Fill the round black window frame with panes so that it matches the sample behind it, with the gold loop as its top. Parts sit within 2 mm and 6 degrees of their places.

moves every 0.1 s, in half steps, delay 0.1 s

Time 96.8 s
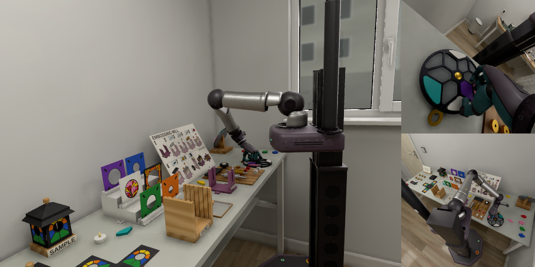C510 R570618624497600497586501448028t516517607i516577608m507544572r490541563l478540556e519514571

Rm500500502
Rr500500502l500500502
Rr500499502
hold
R502496499
R503482501
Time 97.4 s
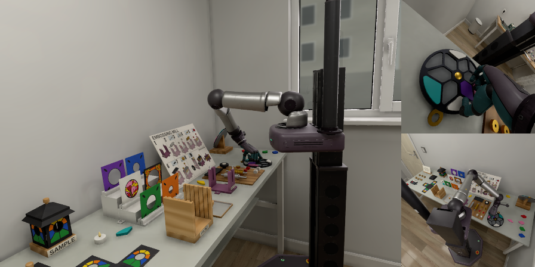C510 R570618624497600497586501448028t516517607i516577608m506544574r490540566l479539559e519514571

R504462502503500501500t500504500i500496500
R506432510510502501500t500504499i500497499m500500499r500500499
R511414526519504500500m499500500r499500500
R522424559526506500500i500498499r500500499
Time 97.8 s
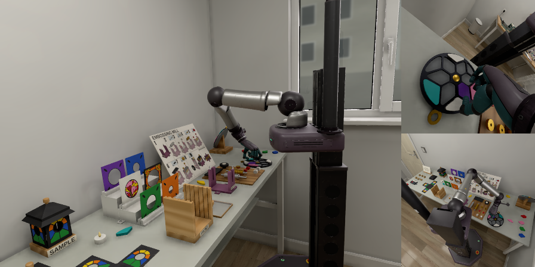C510 R570612625496600499585503448024t516520606i516574608m506544574r490540566l479539560e519511570

R534448594528508499500i500499500r500500501
R544474621526510496500i500498500r500500499
R546488636520510495500t500499500i500500501m501500500r500500501
R547496642511508491500t501500500r500501500
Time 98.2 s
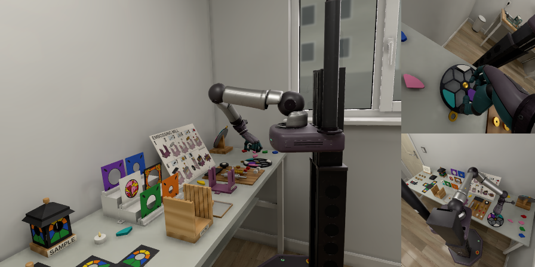C510 R575604639498599513583509445022t516521606i517572607m506544574r490540566l479539560e520507573

R547502642504508491500i500501500r500500501
R545516634496508490500
R541532620494508490500
R529548586494508490500
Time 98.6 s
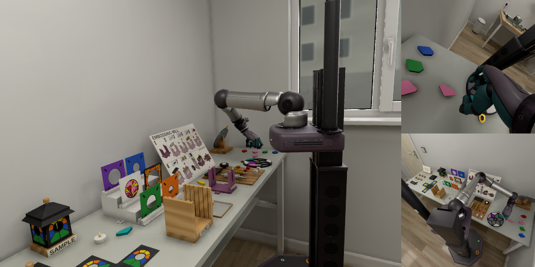C510 R582604661503599515581506442022t517521606i517573607m507544574r490540567l479539560e528515588

R519554550495506491500r500500499
R508544521
hold
hold
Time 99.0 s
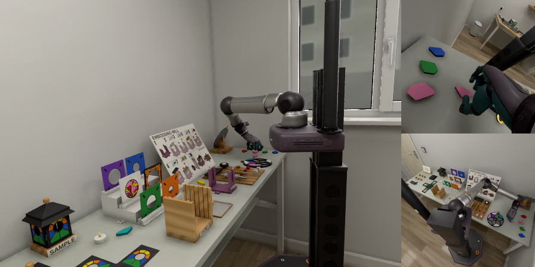C510 R585612669508599511579500439022t517521606i517573607m507544574r490540566l479539560e537526599

hold
R501500497500500500500
hold
R501498497
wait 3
R501512495500502500500
R502526492
